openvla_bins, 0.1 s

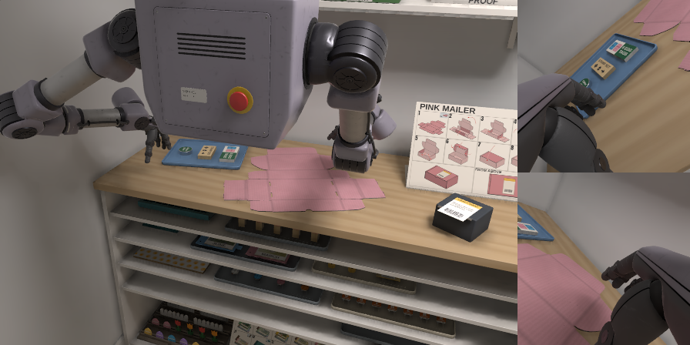R 279 -84 1572, -25 69 68, -30 -72 62, 96, tips 15 -12 123, 26 105 124, 5 106 125, -16 106 122, -40 102 103. L -329 -65 1467, -1 90 44, -33 41 -85, 96, tips 15 12 123, 26 -105 124, 5 -106 125, -16 -106 122, -40 -102 103. Base. Camera 1593, 1 -90 -44

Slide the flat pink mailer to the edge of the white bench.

141 135 119 113 131 117 255 128 128 128 128 128 128 128 128 128 128 128 128 128 128 128 128 128 128 128 128 128 255 128 128 128 128 128 128 128 128 128 128 128 128 128 128 128 128 128 128
